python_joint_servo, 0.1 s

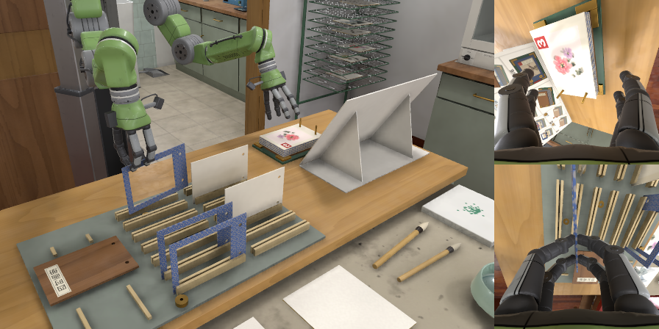R joints 42 -6 60 64 64 -149 41, 424 -488 174, 9 -2 -100, 93 -35 9, 0, tips 18 -7 146, 18 6 146, -18 6 146, -18 -7 146. L joints -10 -5 35 80 35 -102 -2, 582 96 105, 42 -13 -90, -64 66 -39, 126, tips 19 74 147, 18 -73 147, -18 -74 147, -18 73 147. Torso joints 816. Base. Camera 978 -1184 651, -33 81 -49, 92 39 2
right.servo_j([0.728, -0.098, 1.044, 1.111, 1.111, -2.595, 0.712])
right.gripper.move(0.000)
right.move_thumb(0.018, -0.007, 0.146)
right.move_index(0.018, 0.006, 0.146)
right.move_middle(-0.018, 0.006, 0.146)
right.move_ring(-0.018, -0.007, 0.146)
left.servo_j([-0.168, -0.080, 0.613, 1.398, 0.618, -1.787, -0.027])
left.gripper.move(0.126)
left.move_thumb(0.019, 0.074, 0.147)
left.move_index(0.018, -0.073, 0.147)
left.move_middle(-0.018, -0.074, 0.147)
left.move_ring(-0.018, 0.073, 0.147)
torso.move(0.816)
base.move(0.000, 0.000, 0.000)

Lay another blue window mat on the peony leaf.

right.servo_j([0.673, -0.198, 1.128, 1.127, 1.145, -2.595, 0.793])
right.move_thumb(0.019, 0.009, 0.138)
right.move_index(0.018, -0.017, 0.133)
right.move_middle(-0.018, -0.015, 0.134)
right.move_ring(-0.018, 0.016, 0.134)
left.servo_j([-0.113, -0.330, 0.584, 1.700, 0.627, -1.505, -0.351])
left.move_thumb(0.019, 0.073, 0.147)
left.move_index(0.018, -0.074, 0.147)
